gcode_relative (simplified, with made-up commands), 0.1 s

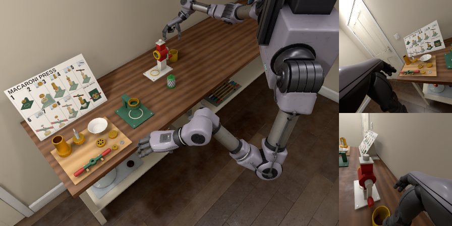R 493 -633 980, 3 36 -93, 100 2 4, 78, tips 15 0 124, 25 93 126, 5 93 126, -11 40 66, -27 38 59. L 471 297 1083, 28 -8 -96, -96 -2 -28, 96, tips 15 12 123, 26 -105 124, 5 -106 125, -16 -106 122, -40 -102 103. Base. Camera 350 791 1854, 8 -65 -75, -100 -9 -3

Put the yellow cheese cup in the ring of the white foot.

T1 G91 G1 X-2.0 Y1.9 Z-14.2 A1.1 B0.5 C-2.7 S77.9
